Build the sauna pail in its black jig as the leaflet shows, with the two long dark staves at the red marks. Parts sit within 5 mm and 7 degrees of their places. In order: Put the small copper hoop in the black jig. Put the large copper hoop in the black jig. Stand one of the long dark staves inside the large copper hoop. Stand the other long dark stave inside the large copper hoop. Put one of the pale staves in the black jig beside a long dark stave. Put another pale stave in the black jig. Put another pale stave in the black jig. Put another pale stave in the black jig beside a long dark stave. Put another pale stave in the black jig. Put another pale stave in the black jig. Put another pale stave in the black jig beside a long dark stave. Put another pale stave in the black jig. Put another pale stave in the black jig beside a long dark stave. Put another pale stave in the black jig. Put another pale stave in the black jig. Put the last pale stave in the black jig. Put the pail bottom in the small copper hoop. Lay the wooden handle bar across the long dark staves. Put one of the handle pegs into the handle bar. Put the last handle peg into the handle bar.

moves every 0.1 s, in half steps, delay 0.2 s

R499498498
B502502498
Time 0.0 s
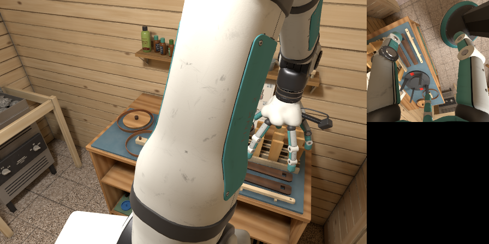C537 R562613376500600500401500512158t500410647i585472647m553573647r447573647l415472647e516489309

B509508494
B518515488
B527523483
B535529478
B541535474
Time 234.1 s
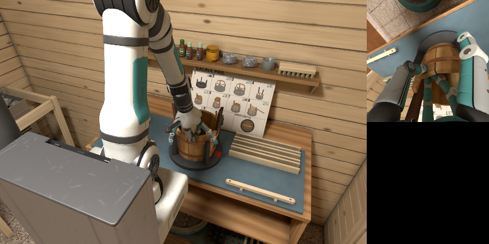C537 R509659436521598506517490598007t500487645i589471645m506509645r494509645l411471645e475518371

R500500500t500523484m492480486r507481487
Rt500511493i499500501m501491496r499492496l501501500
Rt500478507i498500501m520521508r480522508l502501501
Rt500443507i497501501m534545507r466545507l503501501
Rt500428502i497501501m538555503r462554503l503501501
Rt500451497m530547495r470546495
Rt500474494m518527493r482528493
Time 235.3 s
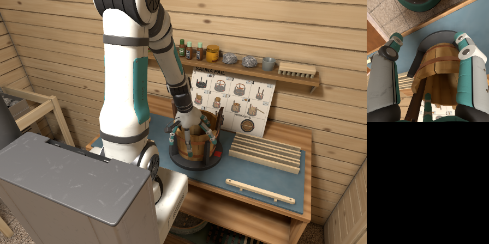C537 R509659436521598506517490598158t500411647i586472646m552571647r448572647l415472646e475518372

R498454489i490503500m495493499r506492500l509503500
R492432484t500508500i490503500m494492500r506492500l510503500
R480414482500502500500t500506500i490503500m494492500r506491500l510503500
R466400482498506501500t500505500i490503500m494491500r506491500l510503500
R449406493499516506500t500504500i490504500m493491500r506491500l511504500
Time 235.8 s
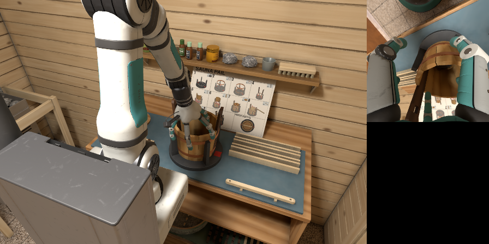C537 R508647434521598507517490598138t500425647i573476646m546563647r454563647l426476647e470516357

R431428515499526513500t500504500i489504500m493491500r506491500l511504500
R420452535498534516500t500506500i489504500m493491500r507491500l511504500
R415468546500540517500t500507500i489504500m493491500r507491500l511503500
R413480554500540517500t500508500i489504500m493490500r507491500l511503500
R413490561498536518500t500508500i489504500m493490500r507491500l511504500
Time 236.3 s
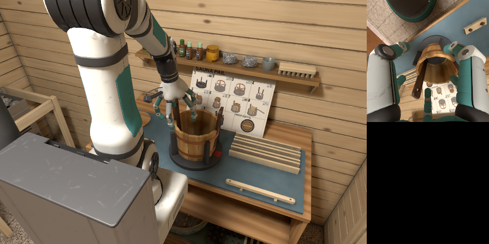C537 R492628436516599503535491593114t500431647i559481646m537551647r463551647l441481647e468515347

R416502569498532518500t500509500i489503500m493490500r507491500l511504500
R419514577498526516500t500508500i489503500m493490500r507490500l511504500
R425528585499518513500t500509500i489503500m493490500r507490500l512504500
R434540591501512512500t500510500i489504500m493490500r507490500l512504500
R440548594501508512500t500511500i490503500m494491500r507491500l510503500
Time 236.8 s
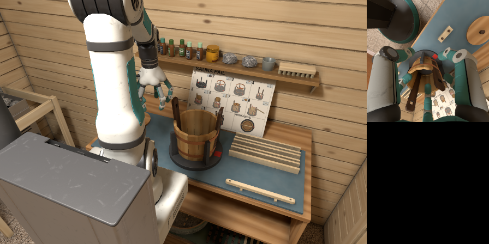C537 R469627453502600499563500578083t500444647i543486646m527537647r473538647l456486647e468517364

R446554595500504510500t500511500i495501500m497496500r503495500l505501500
R449556595500500507500t500511500i496501500m498497500r503496500l503501500
R449558595500500507500t500511500
R450558594500500507500t500504499i493502498m495494498r505494498l507502498
R450560594503500508500t500513494i481507491m488483491r512484491l520506491
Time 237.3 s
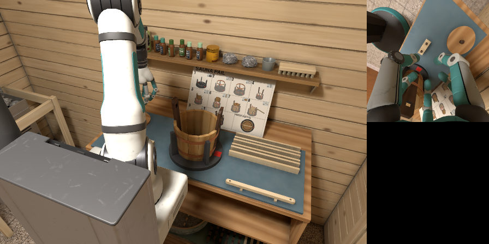C537 R451641482493600497567507574053t500462647i531490647m520527647r481526647l469490647e463530398

R453562587502500506500t500502500i501500500m500501500r499501500l499500500
R459568579502502506500i506498502m504505502r496505502l494498502
R468574567
R478576556502500503500t500499501m503504502
R484578544
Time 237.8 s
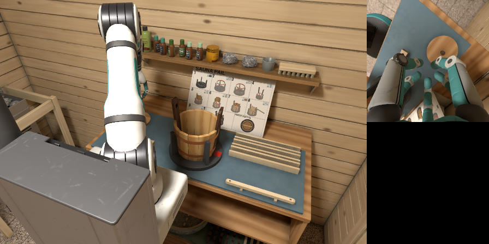C537 R439656504488599496567511574040t500469646i526492645m516521645r485522645l475492645e459546416

R492578534501500502500
R495566525
R497548517
R498528508
R500512500
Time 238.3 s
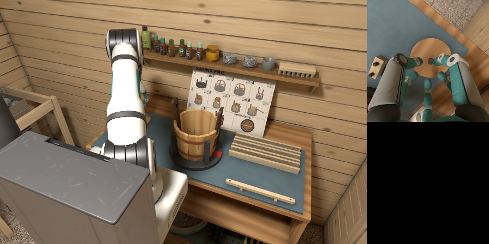C537 R435677516486599496567512574047t500468647i530490646m519525647r482525647l470490646e457567429

hold
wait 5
R501496497
hold
hold
hold
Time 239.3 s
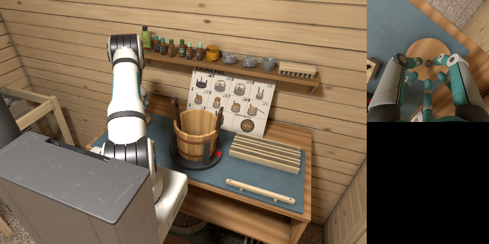C537 R435679517486599497567512574047t500468647i530490646m519525647r482525647l470490646e457568430

R502514496t500504500i498501501m497497500r502497500l503501500
R503532498t500506500i496501501m497496500r503496500l504502500
R502540499m497495500r503496500l504502500
R502540499t500506500i495502500m497495500r503496500l505502500
R501536497t500506500i494502500m497495500r503496500l505501500
R501528497t500506500i494502500m496495500r503496500l505501500
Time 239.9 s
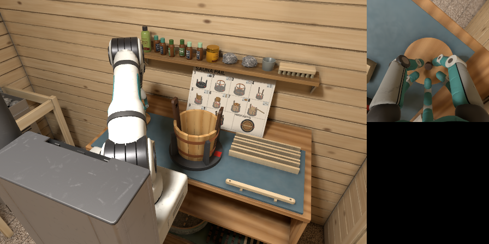C537 R435685517486599497567512574038t500473647i527491647m516522647r484522647l473492647e456572431

R501514497t500506500i494502500m496495500r503496500l505501500
Rt500506500i494502500m496495500r503495500l505502500
Rt500506500i494502500m496495500r503495500l505502500
Rt500506500i494502500m496495500r503495500l505502500
Rt500501499i494502499m499499499r504495500l505502500
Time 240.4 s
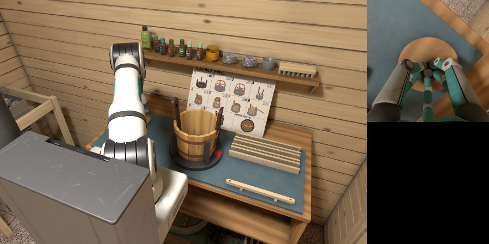C537 R435692517486599497567512574021t500483647i519494647m511515648r488516647l481494647e456576433

Ri498501499r501499499l505502500
Rt500504498i496501498m497495497r502497498l502500499
Rt500516492i481506488m487482488r512485488l516505489
Rt500527484i467511475m478470475r520473476l530510476
Rt500533476i459514463m474464462r525466463l538512465
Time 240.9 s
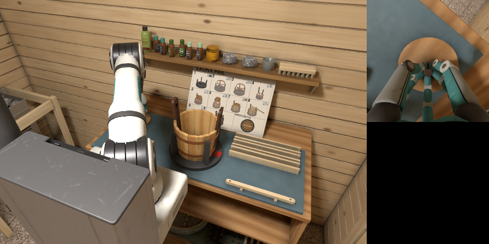C537 R435692517486599497567512574019t500483647i517494648m511515648r490514648l485495648e456576433

Rt500531477i461513464r525466464l537512466
Ri462513465m475465463
hold
R501492497
R501476497
R502456496
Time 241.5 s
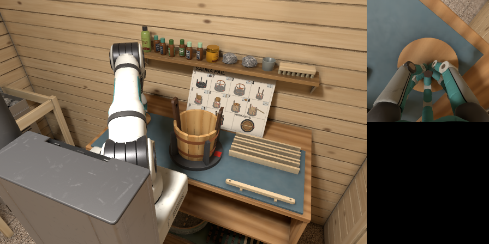C537 R435692517486599497567511574014t500487647i513495646m509513647r490513646l486496646e456575433

R504434495
R509418492
R519402485500496500500
R531392474500492500500
R541384468500490500500
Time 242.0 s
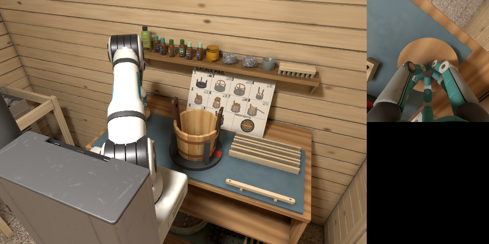C537 R436676516486599497566511574014t500487647i513495646m509513647r490513646l486496646e458563428

R546380464500490500500
R547378463498490501500
R549380462497490499500
R554384459499490498500
R561394451500488500500
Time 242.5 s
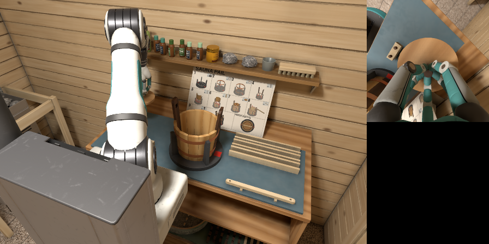C537 R446648508486599497560511579014t500487647i513495646m509513647r490513646l486496646e463546417

R574408442498486501500
R588428433497486499500
R598452427499486498500i463514466m474466464r526467464
R603472423499484498500
R606486421497484499500
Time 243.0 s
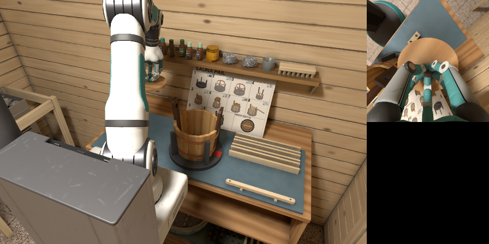C537 R467621493487599495550511586014t500487647i513495646m509513647r490513646l486496646e471528396

R606494421498486501500
R608498420500486500500
R608498420499486498500
R606500421499486498500
R593514430499488498500
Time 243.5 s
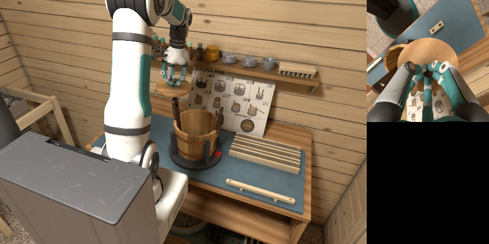C537 R495619471488599493537511592014t500487647i514496646m509513647r490513646l486496646e478522382

R567544450499492498500
R542562469499494498500
R519558485
R504538495
R501516497500500500500
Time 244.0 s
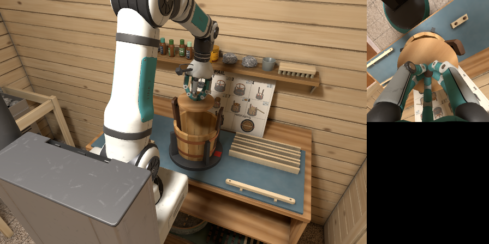C537 R513629458489599492529511595014t500487647i514496646m509513647r490513646l486496646e482522380

hold
hold
hold
hold
R501514497
R501532497
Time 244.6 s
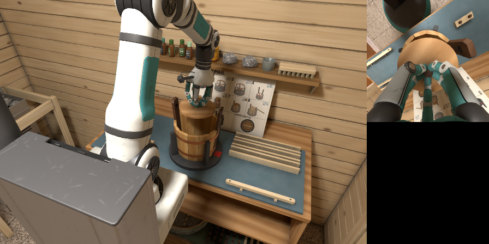C537 R513632458489599492529511595014t500487647i514496646m509513647r490513646l486496646e483522381

R501558497
R499576498
R499582498498500501500
R501580497
R501578497i463515466r527467463l536513466
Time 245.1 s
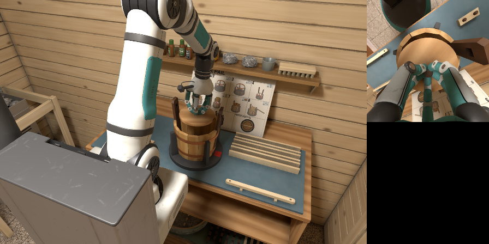C537 R513647458489599491529512595014t500487647i514496646m509513647r490513646l486496646e486526389

R501576497
R501574497
R501572497
R501562497
R501550497
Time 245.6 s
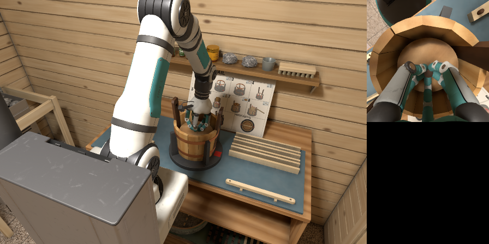C537 R513668458488599490529513595014t500487646i514496646m509513647r490513647l486496645e491534400

R501538497
R501528497
R501520497
R502516499
R501510497
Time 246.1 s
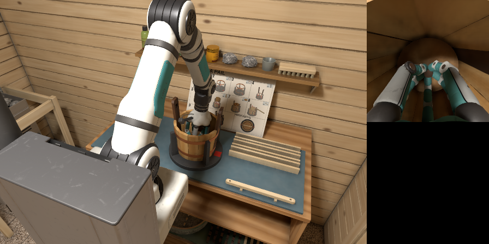C537 R513680458488599491529513595014t500487646i514496646m509513647r490513647l486496645e493539405

hold
hold
Rt500523485i470512477m479472475r522473475l529510477
Rt500508496i489505494m492489494r509490494l511504494
Rt500499500i500501500m500500501r500500501l500500501
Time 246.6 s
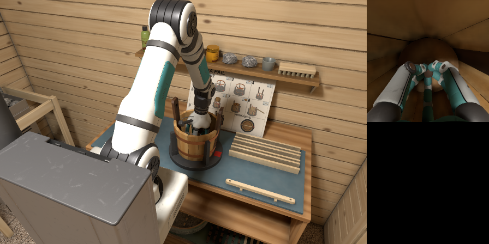C537 R513682458488599491529512595014t500487646i514496646m509513647r490513646l486496645e494540406

R502496499i500500499m500501500r500501500l499500500
R502484499t500500499i500500499m500500499r500500499
R500468500t500500499i500500499m500500499r500500499l500500499
R499450498t500498499i502500499m501501499r499501499l498500499
R499436496t500493499i506498499m503504498r497505499l494498499
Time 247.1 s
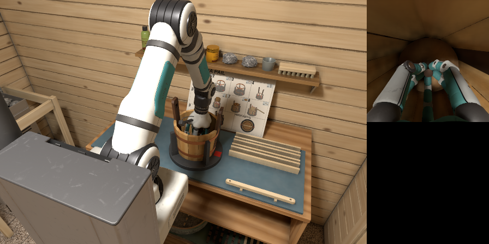C537 R513680458488599491529512595020t500484647i516495647m511516648r489515648l484495647e493539404

R499418496503502498500t500490499i509497499m505506498r495508498l490496499
R501406497506502494500t500493500i506498500m504505499r496505499l492497500
R499392498509502489500m502502500r499502500l497498501
R498384494510504486500
R495380486508506487500r501499501l501500501
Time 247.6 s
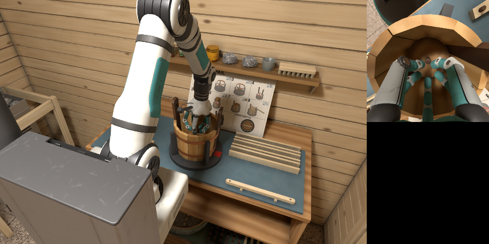C537 R513662458491599494530509595034t500475646i523493646m515520646r485521646l476493645e488530394

R493384478504508492500
R490396475502508496500
R491414472500506500500
R493438476498504501500
R496460483
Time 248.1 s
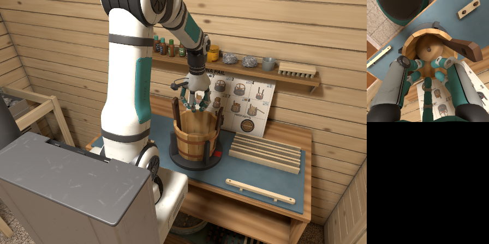C537 R511632454500600501536499593034t500475646i524493646m515520646r485520647l476492647e477519372

R497480492
hold
hold
hold
hold
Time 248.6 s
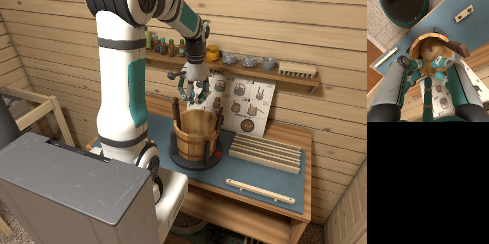C537 R510622451500600500538500593034t500475646i524493646m515520646r486520647l476492647e475517365

Ri501500501l499500500
Rt500491503i512496504m505507503r494508503l487496504
Rt500470507i539487506m518524507r482525506l458486505
Rt500453504i572476493m528539503r471540503l437480498
Rt500446497i572476482m532544497r469542497l432478484
Rt500464494i548484481m523532494r477532494
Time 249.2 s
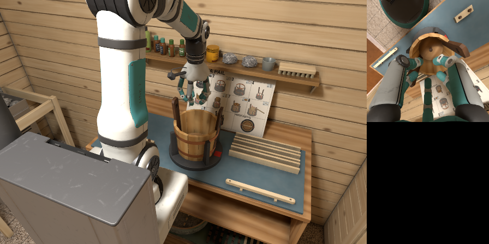C537 R510622451500600500538500593069t500456652i546485653m525534652r475534652l452484653e475517365

Rt500481495i521493487
Ri510497492l488496491
Rr498502499l491497493
Ri506498494
Rt500501500i504499496l495498496
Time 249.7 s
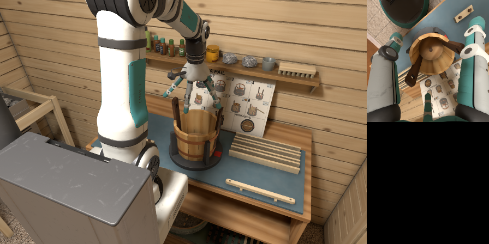C537 R510622451500600500538500593158t500411647i607465634m552572647r448572647l395466635e475517365

R503498493t500507500m498497500r502497500
R504498485t500510500m496495500r504494500
R505496475500502500500t500511500m494492500r506492500
R507494464t500509499m494492499r506492499
R512494451t500507499m494492499r506492499
